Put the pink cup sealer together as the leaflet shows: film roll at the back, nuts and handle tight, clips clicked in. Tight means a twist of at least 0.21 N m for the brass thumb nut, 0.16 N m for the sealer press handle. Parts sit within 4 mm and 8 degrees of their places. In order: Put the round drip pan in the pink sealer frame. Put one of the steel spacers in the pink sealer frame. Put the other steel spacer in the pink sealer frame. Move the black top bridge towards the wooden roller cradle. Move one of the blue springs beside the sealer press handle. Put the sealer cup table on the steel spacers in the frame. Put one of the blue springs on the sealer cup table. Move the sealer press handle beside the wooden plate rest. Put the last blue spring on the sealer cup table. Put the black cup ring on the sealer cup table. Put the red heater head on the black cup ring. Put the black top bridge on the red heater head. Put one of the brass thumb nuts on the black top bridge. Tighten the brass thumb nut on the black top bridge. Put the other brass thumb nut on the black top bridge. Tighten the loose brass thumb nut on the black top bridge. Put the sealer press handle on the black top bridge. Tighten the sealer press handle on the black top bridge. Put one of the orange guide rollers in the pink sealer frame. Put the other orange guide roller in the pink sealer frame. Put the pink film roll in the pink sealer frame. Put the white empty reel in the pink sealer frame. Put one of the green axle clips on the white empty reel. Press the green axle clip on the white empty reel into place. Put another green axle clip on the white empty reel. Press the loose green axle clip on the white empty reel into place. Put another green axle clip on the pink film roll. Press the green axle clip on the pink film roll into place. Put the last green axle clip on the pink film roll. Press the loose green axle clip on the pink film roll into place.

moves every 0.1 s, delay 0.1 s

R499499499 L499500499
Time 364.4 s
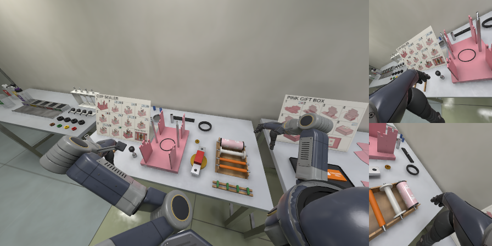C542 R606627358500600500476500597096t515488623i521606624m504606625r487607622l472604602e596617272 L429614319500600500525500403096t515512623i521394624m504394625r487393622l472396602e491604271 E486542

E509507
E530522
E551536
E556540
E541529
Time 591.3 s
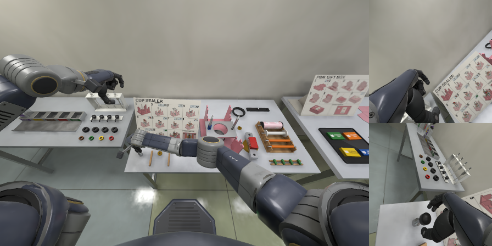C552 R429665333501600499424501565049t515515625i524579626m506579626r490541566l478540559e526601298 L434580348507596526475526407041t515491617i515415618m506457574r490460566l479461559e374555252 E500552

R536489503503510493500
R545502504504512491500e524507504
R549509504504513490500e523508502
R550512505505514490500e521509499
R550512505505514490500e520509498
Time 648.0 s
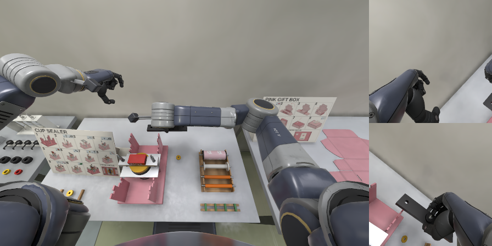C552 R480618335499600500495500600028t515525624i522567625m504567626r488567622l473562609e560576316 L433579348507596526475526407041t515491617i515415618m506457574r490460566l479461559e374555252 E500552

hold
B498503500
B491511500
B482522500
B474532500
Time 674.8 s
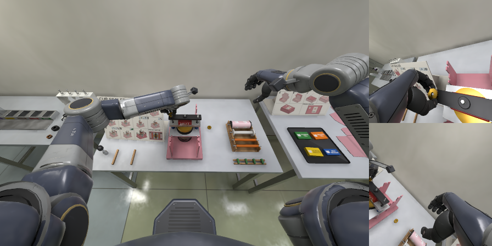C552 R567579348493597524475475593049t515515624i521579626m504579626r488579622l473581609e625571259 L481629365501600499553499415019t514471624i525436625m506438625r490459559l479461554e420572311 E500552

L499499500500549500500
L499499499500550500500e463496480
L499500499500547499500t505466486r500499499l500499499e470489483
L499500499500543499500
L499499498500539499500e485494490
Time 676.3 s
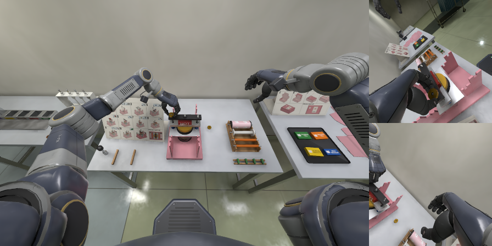C552 R567579348493597524475475593049t515515624i521579626m504579626r488579622l473581609e625571259 L481629366499600499404499528019t516470624i523435626m506437625r490457556l478458551e423575311 E500552

L498499497500529501500
L498499497500515501500
hold
L498499498500501500500
hold
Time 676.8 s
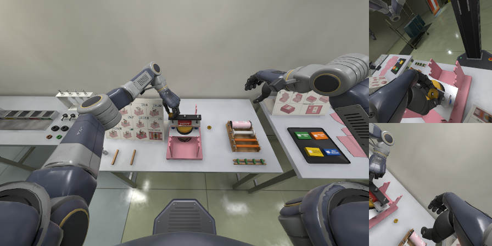C552 R567579348493597524475475593049t515515624i521579626m504579626r488579622l473581609e625571258 L481629365499600500421500561019t516471624i523435626m506438625r490457556l478458551e434572315 E500552

Lt502467486
Lt501476492i499514496m500510496
L498499497501499501500t500493498i500504499m500503499
L498499498501498501500t501501500i500499500m500499500
L498500498500496500500t501502500i499497500m500498500
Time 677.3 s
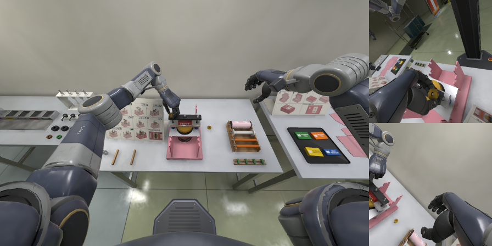C552 R567579348493597524475475593049t515515624i521579626m504579626r488579622l473581609e625571259 L482629365499600500420499561021t515472624i524434626m506437625r490457556l478458551e434572315 E500552

L498500498500493500500t501503500i499496500m500497500
L498499498500483500500t501504500i499496500m500496500
L498499499500472500500t500505500i500497500m500493500r500501502l500501501e464508487
L498500499500461500500t499503500i501498500m500495500r500502506l501502505
L498500498501454500500r500501505l501502504e453509477
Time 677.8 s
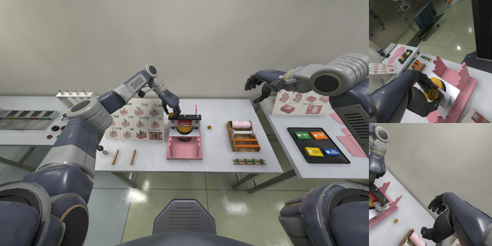C552 R567579348493597524475475593049t515515624i521579626m504579626r488579622l473581609e625571259 L481629366498600499405498531033t516477624i522429626m506430625r490458557l478459551e419576310 E500552

L499499498501452499500r500501503l501502506
L499498499501452499500t500499500r500502503e466497480
L500498499500456499500r500502503l500500504
L500499499500461499500r500501503l500500502
L500500499500463499500
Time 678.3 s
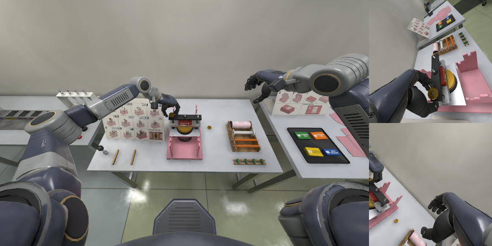C552 R567579348493597524475475593049t515515624i521579626m504579626r488579622l473581609e625571259 L481629366499600498414498448034t515477624i523428626m506429625r490461564l479461559e402574300 E500552

L500499499500463500500r500499501
L500499498500464500500r500499501
L500499498500462500500r500499501
L500500499500459500500
L499500499501456500500
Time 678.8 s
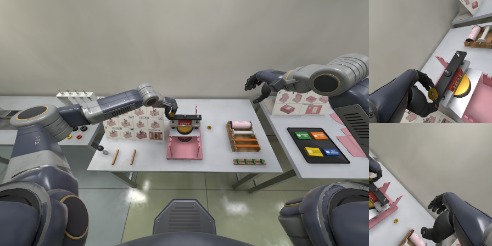C552 R567579348493597524475475593049t515515624i521579626m504579626r488579622l473581609e625571259 L481629365500600498468498405034t515477624i523428626m506429625r490460565l479461559e405570303 E500552

L499500499500452500500e532505519
L500499499500450500500
L500499499500449501500e545506520
L499500498499452501500
L500500498499462501500e537504511
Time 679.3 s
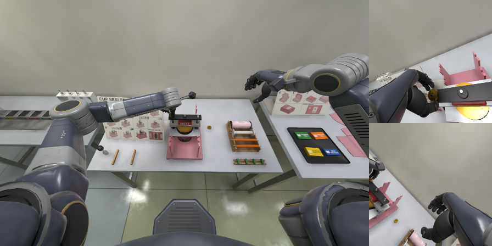C552 R567579348493597524475475593049t515515624i521579626m504579626r488579622l473581609e625571259 L481629365502600500555499416034t515477624i523428626m506429625r490460566l479461559e424573313 E500552

L499500498499474501500
L498500498500487500500
L498500498500496500500
hold
hold
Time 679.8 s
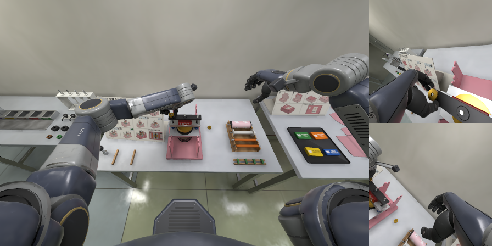C552 R567579348493597524475475593049t515515624i521579626m504579626r488579622l473581609e625571259 L481629365501600500579499438034t515477624i523428626m506429625r490460566l479461559e431574314 E500552

L500500499500501500500t500494500i500507500m500506500
L500500499500502500500t500489500m500511500
L500499499500503500500t500495500i500507499
L499499499500506500500t500501500i500502500m500502500
L499500499500516500500t501487496i499508498m500505497r500500499l500500499
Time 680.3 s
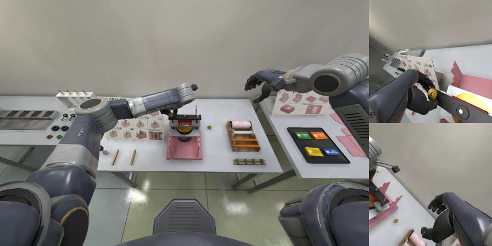C552 R567579348493597524475475593049t515515624i521579626m504579626r488579622l473581609e625571259 L481629365501600500576499435023t515473625i524434626m506436626r490460566l479461559e430574314 E500552

L499499499500527500500t502473491i498514496m500510495r500500497l501500498e476496494
L499499499500538499500t503465485i498518493m499515492l501499497e466493490
L499499499500546499500t503466486r500500497
L499499499500549499500t504466486i497519494r500500497l501500498e458495481
L499499499500549500500m500514494l500500498
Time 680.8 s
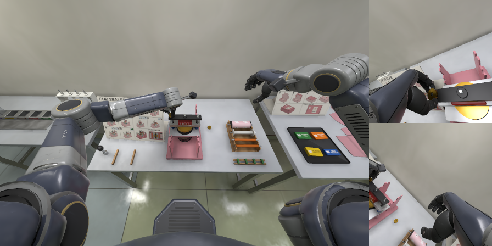C552 R567579348493597524475475593049t515515624i521579626m504579626r488579622l473581609e625571259 L481629365501600499521499402019t515471624i525436625m505437624r491460562l479460556e411571307 E500552

L499499499500546500500r499500497l500500498e470495482
L499499499500542499500e479490487
L499499500500539499500t502468486i497519493m501515494r500499497l500499498
L499499500500537499500
L499499500500536499500
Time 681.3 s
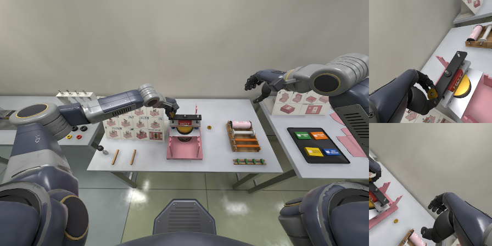C552 R567579348493597524475475593049t515515624i521579626m504579626r488579622l473581609e625571259 L481629365499600498444498417019t516470624i524435626m505437625r490459558l479460553e401569301 E500552

L500499500500537499500r499499498l500499498
L500499499500538500500e512515506
L500499499500540500500
L500499499500544500500r500498499
L500499499500548500500e538502522
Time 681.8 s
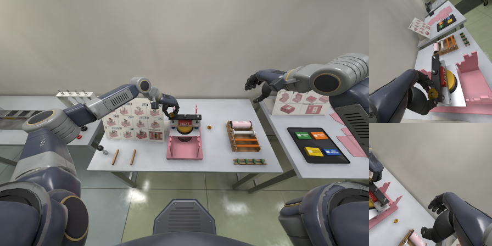C552 R567579348493597524475475593049t515515624i521579626m504579626r488579622l473581609e625571259 L481629365499600499403499475019t516470624i525435626m505437625r490458556l478458551e408576304 E500552

L500500499500550500500
L500499499500549500500
L500499498500540500500
L500499498500528501500
L500499498500514501500
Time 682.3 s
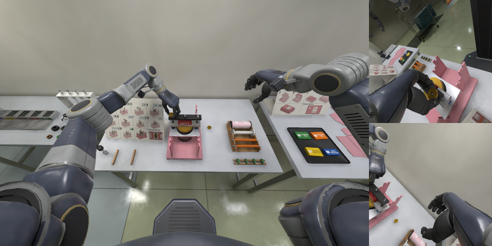C552 R567579348493597524475475593049t515515624i521579626m504579626r488579622l473581609e625571259 L481629366500600500416500554019t516470624i525435626m505437625r490457555l478458551e432573314 E500552

hold
L499499498500501501500
hold
Lt499476491i497515494m501511495
Lt499484495i498510497m501507497
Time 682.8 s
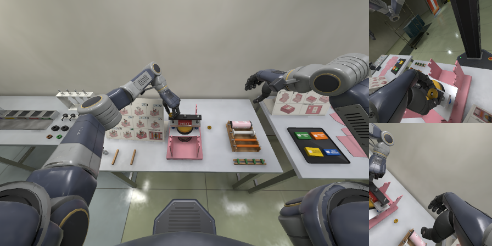C552 R567579348493597524475475593049t515515624i521579626m504579626r488579622l473581609e625571259 L481629366499600500421499561019t516470624i525436626m505437625r490457555l478458551e434572315 E500552

Lt500495499i499503499m500502499
L499499498500498500500t501500500i500499500m499500500e500496502
L499499498500496500500t501501500i500498500m499498500
L499499499500493500500t500502500i500497500m500497500
L499499498500483500500t500503500i500496500m500496500
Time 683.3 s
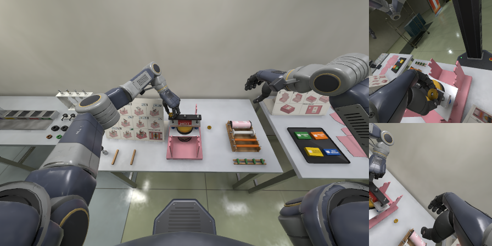C552 R567579348493597524475475593049t515515624i521579626m504579626r488579622l473581609e625571259 L481629365498600500418499557024t516473625i525433626m505435625r490457555l478458551e431572315 E500552

L499500498500472500500t499506500i499494500m500494500r500501502l500501501
L498500498500462500500t499504500i499497500m501496500r500502506l501502505
L498499499500454500500t499502500r500502504l500501504e454506478
L498498499501451499500r500502507l500501503
L499499498501452499500t500499500r500501505l501502503
